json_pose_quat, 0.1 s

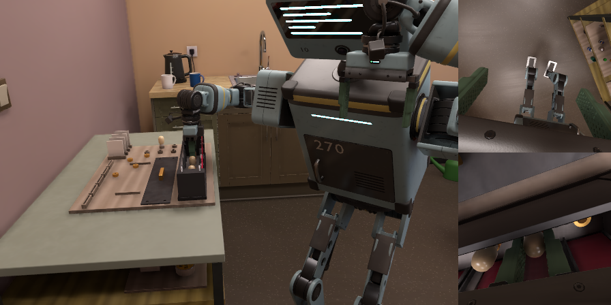R 199 -548 62, 1 -1 -100, -79 -61 0, 23. L 401 161 354, 0 0 -100, 0 -100 0, 110. Base. Camera 1127 390 546, -73 -60 -34, -63 78 -3
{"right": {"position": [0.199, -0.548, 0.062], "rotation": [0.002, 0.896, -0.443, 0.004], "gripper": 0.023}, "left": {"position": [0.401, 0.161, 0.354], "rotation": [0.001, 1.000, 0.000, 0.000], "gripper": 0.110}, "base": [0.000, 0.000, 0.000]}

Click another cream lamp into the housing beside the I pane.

{"right": {"position": [0.199, -0.547, 0.064], "rotation": [0.001, 0.896, -0.443, 0.000], "gripper": 0.038}, "left": {"position": [0.401, 0.161, 0.353]}}
